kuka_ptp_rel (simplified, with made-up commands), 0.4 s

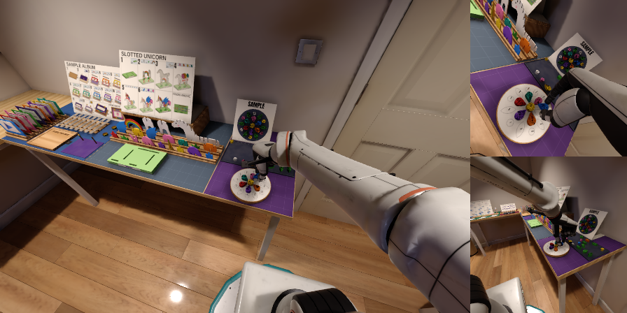R joints -22 -17 135 -6 29 -10, 467 192 67, 0 0 -100, 92 40 0, 6, tips 21 47 177, 22 86 178, 9 63 96, -14 58 85, -31 57 78. Torso joints 324. Camera 19 177 611, 68 17 -71, 25 -97 0

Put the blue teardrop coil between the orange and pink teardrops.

PTP_REL {A1 1.75, A2 -0.76, A3 1.26, A4 8.00, A5 -0.39, A6 -11.86}
GRIP(0.0)
